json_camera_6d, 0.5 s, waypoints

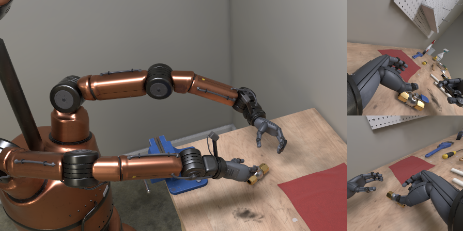R 226 149 1449, 45 -10 89, 83 41 -38, 18, tips 12 18 105, 12 60 105, 5 37 62, -8 34 55. L 304 97 1517, -22 77 -60, -97 -14 18, 49, tips 13 -8 105, 18 -70 105, 3 -70 105, -10 -71 102. Camera 1181, -10 -76 -65
{"right": {"position": [0.226, 0.149, 1.449], "rotation": [0.321, -0.909, -0.267, 0.832, 0.405, -0.378], "gripper": 0.018, "thumb": [0.012, 0.018, 0.105], "index": [0.012, 0.060, 0.105], "middle": [0.005, 0.037, 0.062], "ring": [-0.008, 0.034, 0.055]}, "left": {"position": [0.304, 0.097, 1.517], "rotation": [-0.057, -0.629, -0.775, -0.974, -0.135, 0.181], "gripper": 0.049, "thumb": [0.013, -0.008, 0.105], "index": [0.018, -0.070, 0.105], "middle": [0.003, -0.070, 0.105], "ring": [-0.010, -0.071, 0.102]}}

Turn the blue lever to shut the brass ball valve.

{"right": {"position": [0.229, 0.172, 1.469], "rotation": [0.321, -0.909, -0.267, 0.832, 0.405, -0.379], "gripper": 0.017, "thumb": [0.013, 0.018, 0.105], "index": [0.012, 0.060, 0.105], "middle": [0.005, 0.037, 0.062], "ring": [-0.009, 0.034, 0.055]}, "left": {"position": [0.307, 0.121, 1.538], "rotation": [-0.057, -0.629, -0.776, -0.974, -0.135, 0.180], "gripper": 0.050, "thumb": [0.013, -0.008, 0.105], "index": [0.018, -0.070, 0.106], "middle": [0.003, -0.070, 0.105], "ring": [-0.010, -0.071, 0.102]}}
